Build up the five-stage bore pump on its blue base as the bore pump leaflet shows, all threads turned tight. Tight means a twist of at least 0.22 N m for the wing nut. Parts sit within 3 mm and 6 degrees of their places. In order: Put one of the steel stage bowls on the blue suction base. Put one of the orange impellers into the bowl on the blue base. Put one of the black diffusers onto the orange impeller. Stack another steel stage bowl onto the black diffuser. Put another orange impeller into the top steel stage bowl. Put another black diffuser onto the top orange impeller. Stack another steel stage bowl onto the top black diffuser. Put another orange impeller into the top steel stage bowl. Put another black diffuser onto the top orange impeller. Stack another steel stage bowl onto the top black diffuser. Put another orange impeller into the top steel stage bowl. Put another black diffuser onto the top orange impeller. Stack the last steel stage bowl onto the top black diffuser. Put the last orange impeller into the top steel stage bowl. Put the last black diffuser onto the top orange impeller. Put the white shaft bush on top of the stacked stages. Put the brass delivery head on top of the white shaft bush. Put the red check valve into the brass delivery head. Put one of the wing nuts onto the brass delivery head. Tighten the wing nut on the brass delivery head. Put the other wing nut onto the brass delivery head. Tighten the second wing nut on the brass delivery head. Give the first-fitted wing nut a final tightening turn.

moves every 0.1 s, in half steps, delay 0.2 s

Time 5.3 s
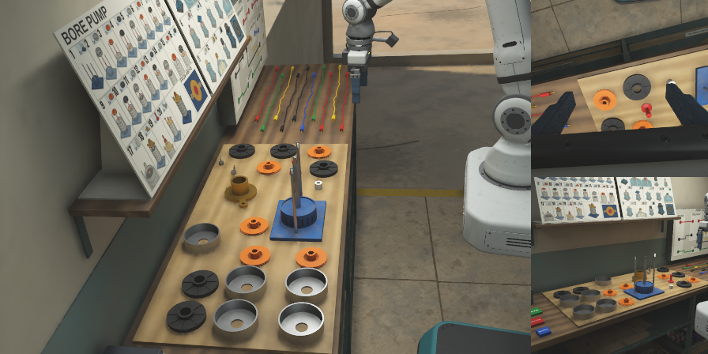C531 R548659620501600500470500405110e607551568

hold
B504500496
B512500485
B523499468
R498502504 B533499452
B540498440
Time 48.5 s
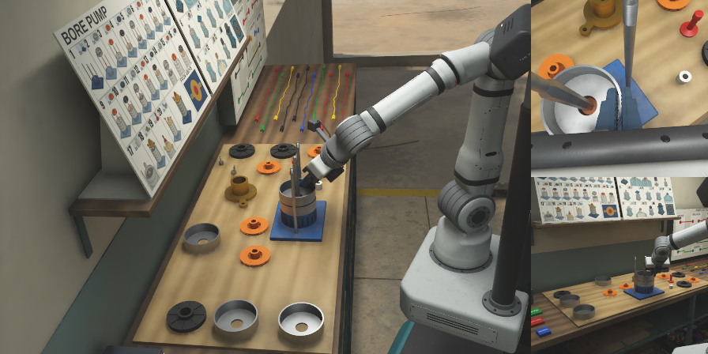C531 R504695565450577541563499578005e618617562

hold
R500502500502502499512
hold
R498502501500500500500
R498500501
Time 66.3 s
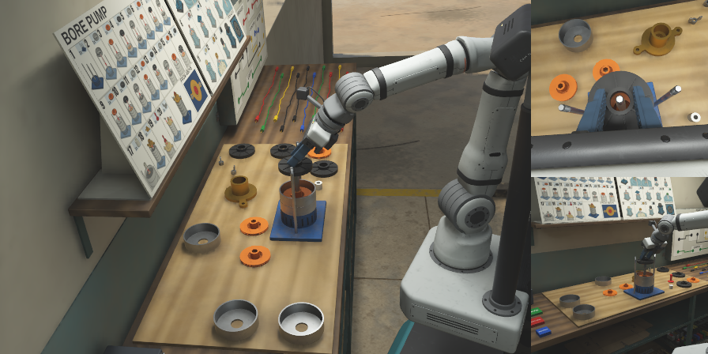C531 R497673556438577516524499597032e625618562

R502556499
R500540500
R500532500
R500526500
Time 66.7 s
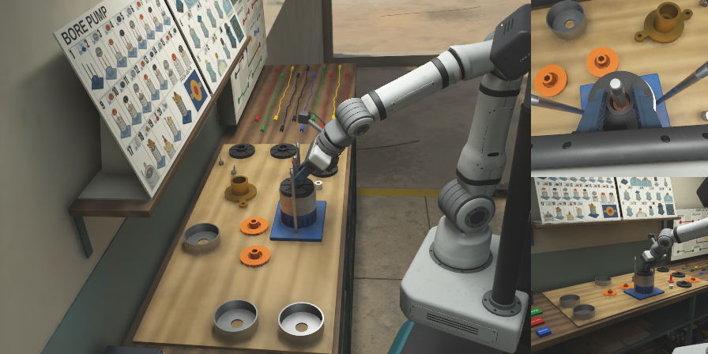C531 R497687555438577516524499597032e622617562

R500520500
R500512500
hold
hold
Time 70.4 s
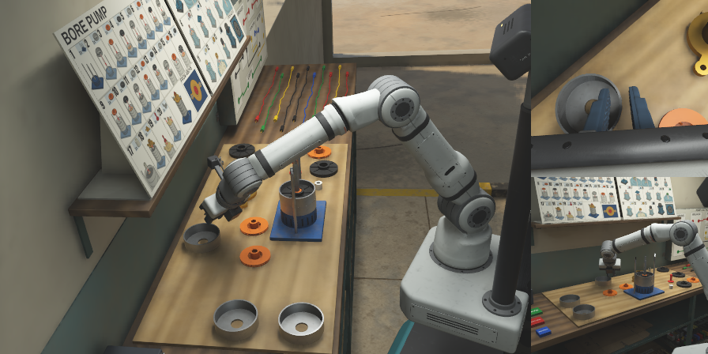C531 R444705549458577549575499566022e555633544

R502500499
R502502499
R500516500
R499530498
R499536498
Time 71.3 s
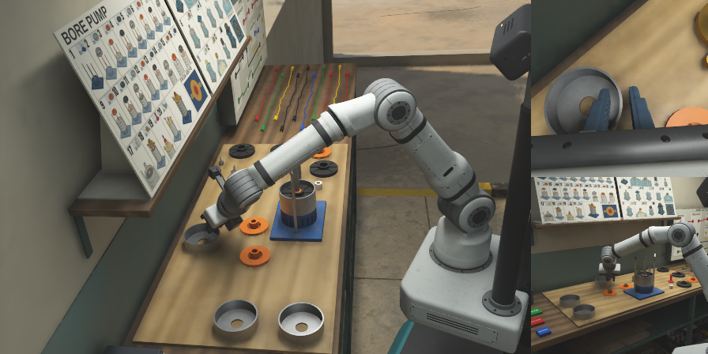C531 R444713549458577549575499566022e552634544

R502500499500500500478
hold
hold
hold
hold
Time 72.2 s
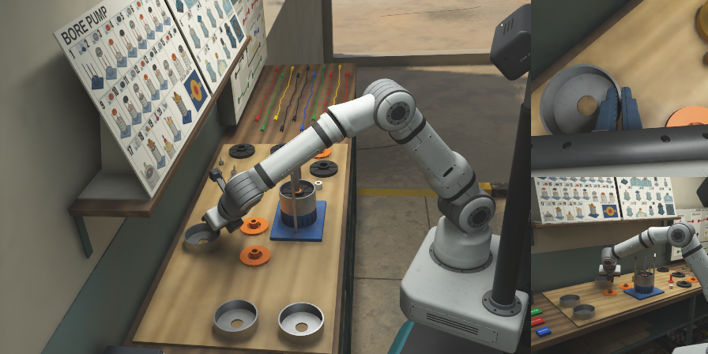C531 R444714549458577549575499566005e552634544

R516442507500492500500
R529428513498484501500
R541418518498478501500
R549414522500476500500
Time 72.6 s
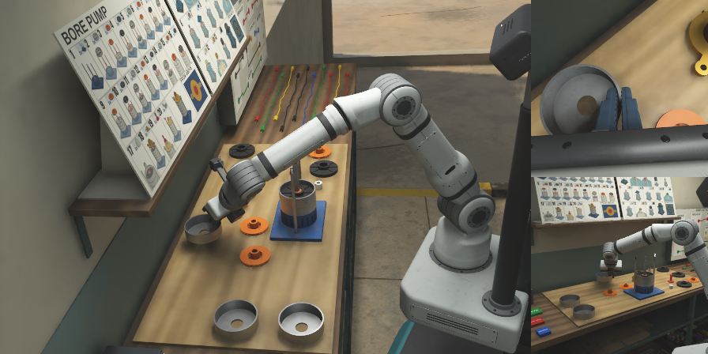C531 R446705550456577547572498569005e556632545

R555414522500478500500
R556416521500482500500
R561418520500488500500
R563422520500494500500
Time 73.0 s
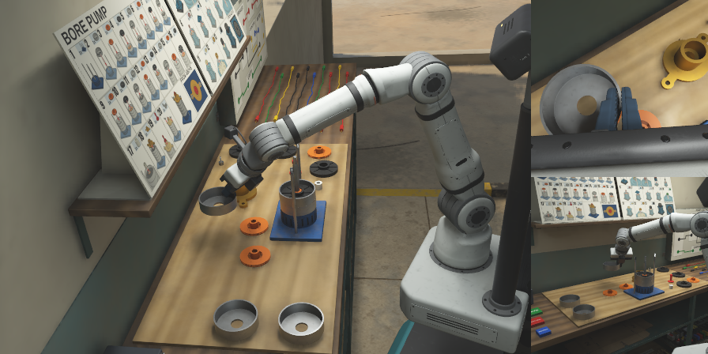C531 R456687554449577539560499580005e573623551

R569426518
R574430517500504500500
R582436518500510500500
R588446516500516500500
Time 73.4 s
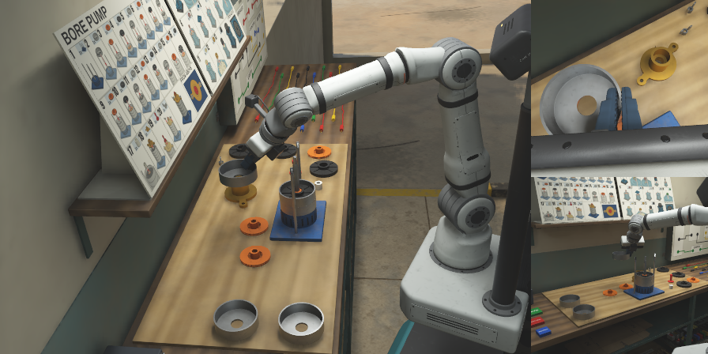C531 R470671558447577537556499583005e590618555

R595458515500522500500
R598472515500524500500
R594484513500524500500
R584496511500522500500
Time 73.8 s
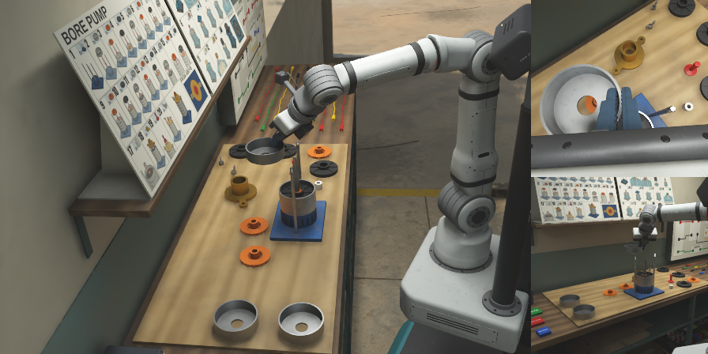C531 R489661562452576543566499575005e606616559

R559510506499516498500
R535518505499510498500
R514514501
hold
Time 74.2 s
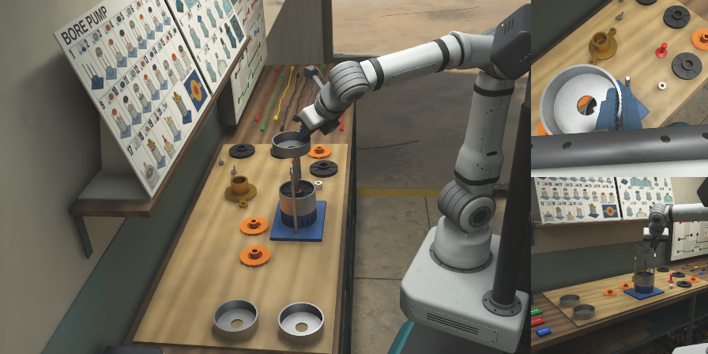C531 R504661564458577549575500566005e618617562

hold
hold
R500516500
R500536500
R500560500502500499500
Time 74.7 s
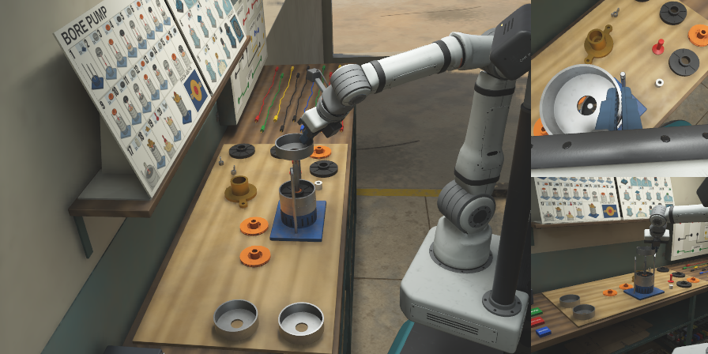C531 R505662564459577549576499565005e619617563

R500576500
R502584499
R502582499
R500568500
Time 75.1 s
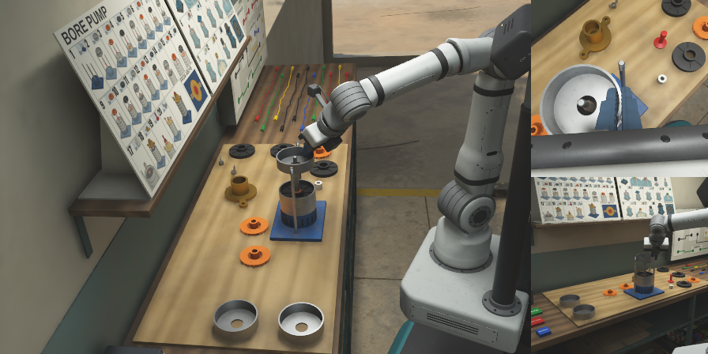C531 R505674564459576550576498565005e618617563

R500548500
R500524500
hold
R500502500
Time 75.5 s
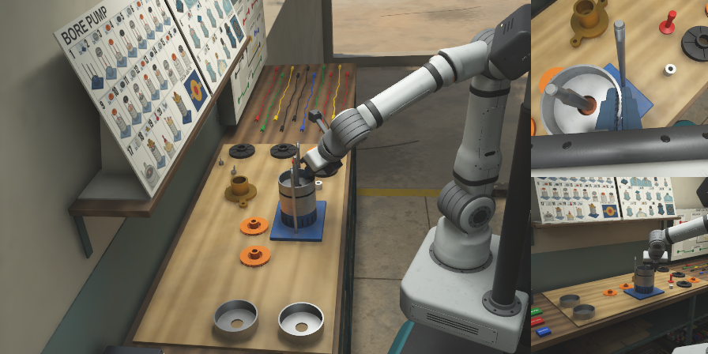C531 R505688564459577550576498565005e615616562

hold
hold
hold
R500500500500500500512
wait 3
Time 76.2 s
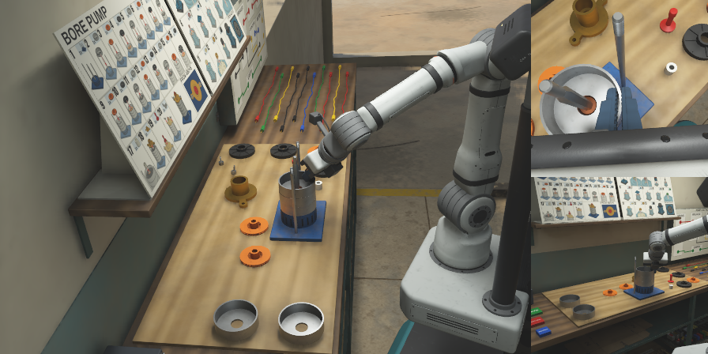C531 R505689564459576550576499565005e615616562

hold
hold
R502496499
R510484490
R518468478
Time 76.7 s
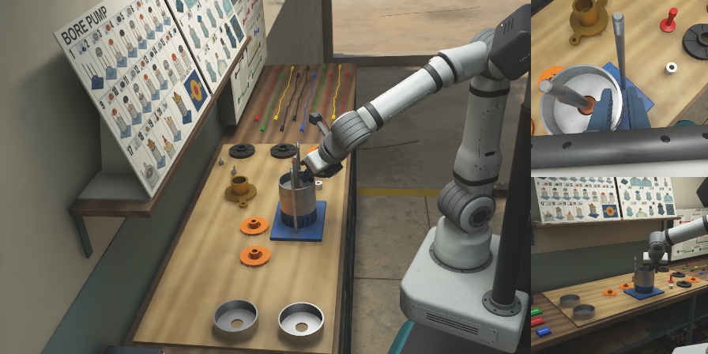C531 R505689564459576550576499565017e615616562

R521454459500498500500
R517452442499492498500
R502466421499484498500
R481484404500478500519
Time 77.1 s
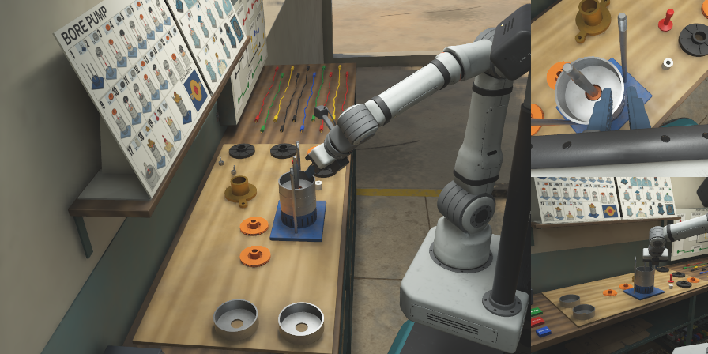C531 R509681557458576549575499566017e617617563

R463506396500472500500
R453522399500468500500
R444534406498464501500
R436540413498462501500
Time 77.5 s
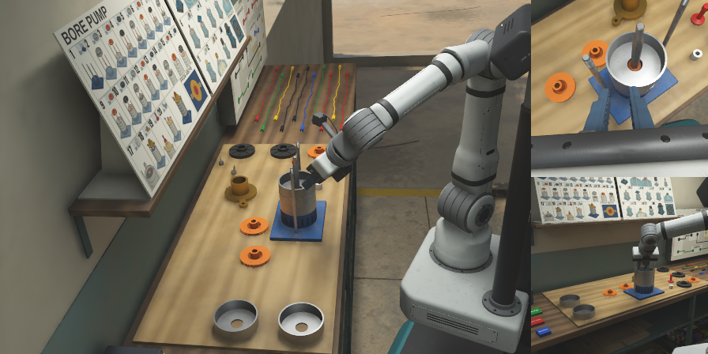C531 R504679537451577541563498578026e612616562

R426546429498462501500
R418552448500462500500
R411556477500466500500
R410560504498468501500
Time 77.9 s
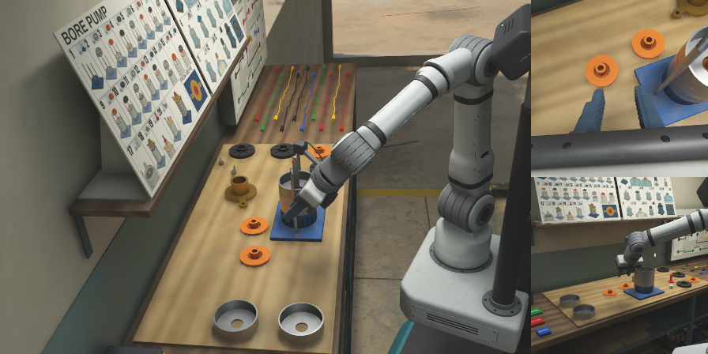C531 R490688521441576527540498592036e601616555

R419562518498474501500
R434562521498480501500
R455554514498488501500
R475542510
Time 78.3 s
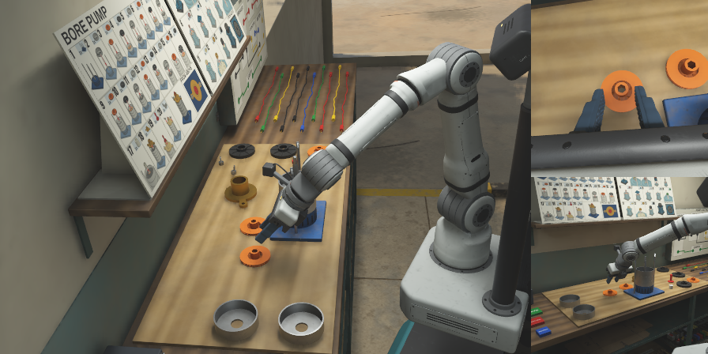C531 R475699520438577515522498598036e589618550

R490524503
R497508503
hold
hold
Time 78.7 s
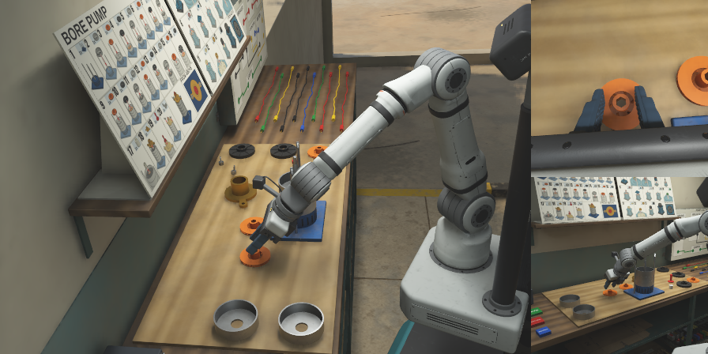C531 R468708522437577511517499599036e582620548

R500510500500498500500
R498520501
R498524501
R500520500
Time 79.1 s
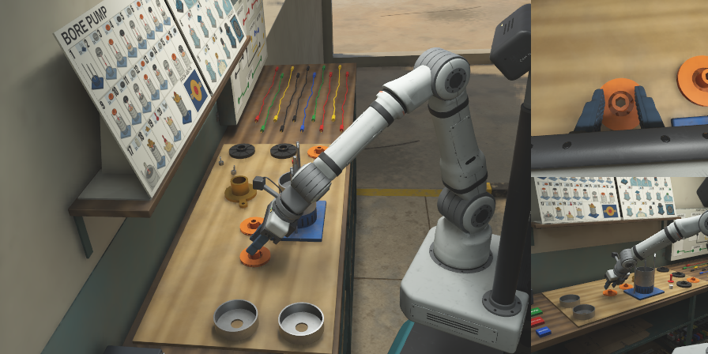C531 R468710522437577511516499599036e581620548

R502512499
hold
R500500500
R500500500500500500464
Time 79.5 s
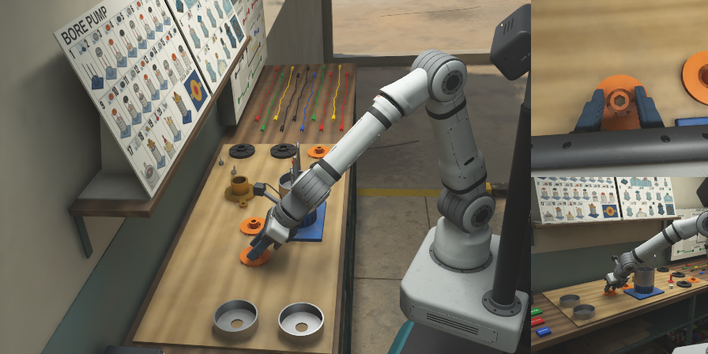C531 R468713522437577511516499599036e580621547

hold
hold
hold
hold
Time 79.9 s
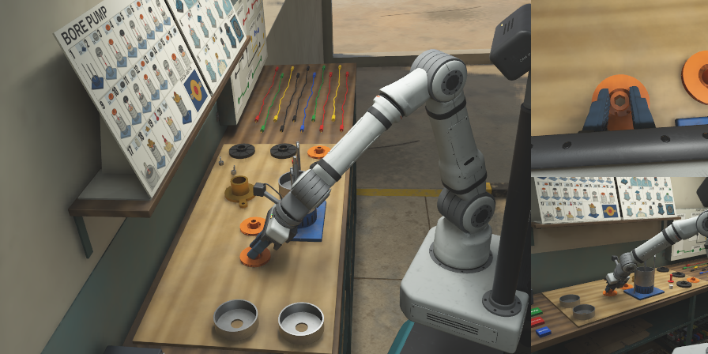C531 R468713522437577511516499599019e580621547

hold
R500496500
R500482500
R500462500
R501440502500508500500
R503422503500516500500
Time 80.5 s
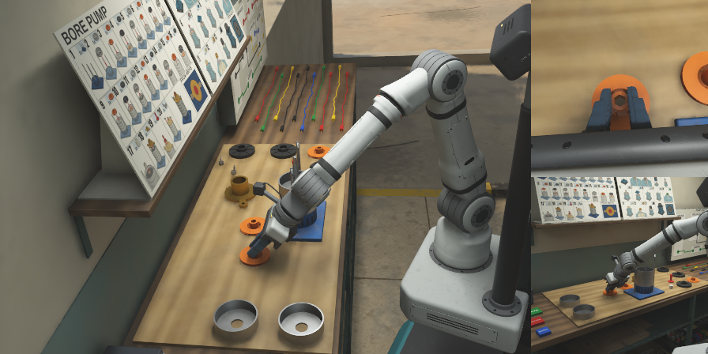C531 R468712522437577511516499599018e580621548

R504408505500522500500
R505400509500524500500
R510398512500522500500
R513398515500520500500
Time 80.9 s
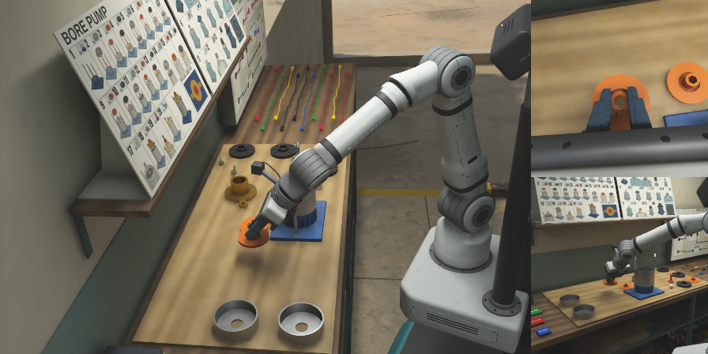C531 R469697523438577517525499597018e585619549

R518400522502516499500
R523404528502510499500
R529410536500502500500
R537418545501496502500
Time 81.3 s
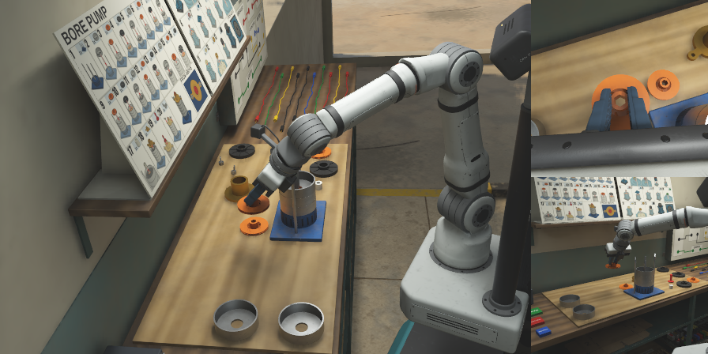C531 R471675526441577526539499592018e590618551

R547438554501492502500
R556460565500488500500
R561482571500482500500
R563500573500478500500
